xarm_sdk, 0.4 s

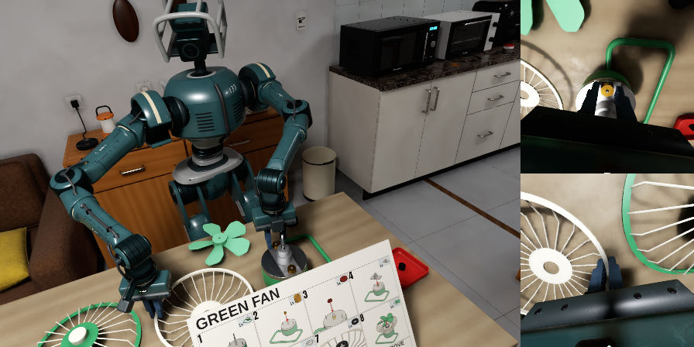R 478 -443 42, 1 -1 -100, -52 -86 0, 7. L 523 -90 91, 0 0 -100, 39 92 0, 28. Base. Camera 1110 -497 759, -72 46 -52, 58 81 -9
right.set_servo_cartesian([477.7, -442.7, 41.5, 179.9, -0.4, -31.0])
right.set_gripper_position(56)
left.set_servo_cartesian([522.6, -89.9, 91.4, -179.9, 0.0, 156.8])
left.set_gripper_position(219)
base.move(0.0, 0.0, 0.0)

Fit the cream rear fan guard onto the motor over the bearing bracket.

right.set_servo_cartesian([477.7, -442.7, 46.1, 179.9, -0.5, -31.1])
right.set_gripper_position(2)
left.set_servo_cartesian([522.6, -90.0, 96.9, -179.9, 0.0, 158.8])
base.move(-0.1, 0.1, 0.0)
